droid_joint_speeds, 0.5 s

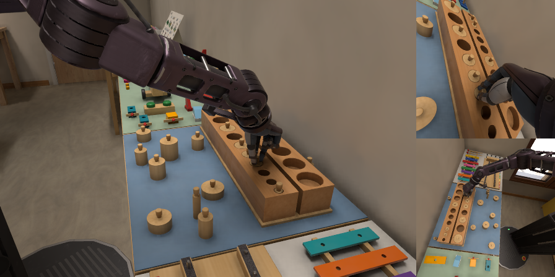R joints -14 63 -5 72 97 -34 -45, 373 -498 83, 0 -1 -100, 98 18 0, 5, tips 12 28 105, 21 44 106, 5 47 106, -8 35 49, -18 34 45. Torso joints 757. Base. Camera -116 -827 423, 64 62 -45, 70 -72 -1

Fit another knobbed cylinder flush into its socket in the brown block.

[-0.01, 0.01, 0.02, 0.01, 0.02, -0.02, -0.02, 0.89, -0.005, -0.023, 0.004, 0.003, 0.010, 0.004, 0.001, 0.012, 0.003, 0.000, 0.000, 0.000, 0.000, 0.000, 0.000, 0.000, 0.000, 0.000, 0.000]
